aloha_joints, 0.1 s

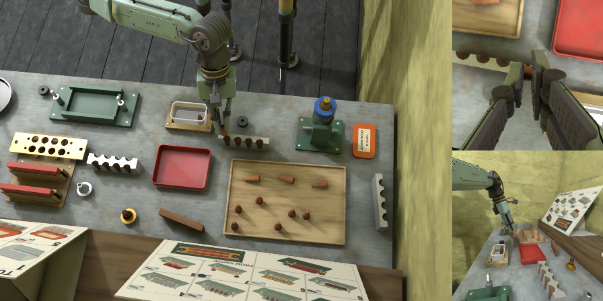R joints 60 103 -67 128 95 -87 -121, 654 67 112, 38 10 -92, 23 -97 -1, 7. Torso joints 534. Camera 1135 264 1130, -37 -15 -92, -21 97 -8
[1.046, 1.791, -1.169, 2.243, 1.659, -1.521, -2.119, 0.06, 0.534]

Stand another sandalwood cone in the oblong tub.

[1.206, 1.747, -1.116, 2.317, 1.689, -1.547, -2.183, 0.06, 0.533]
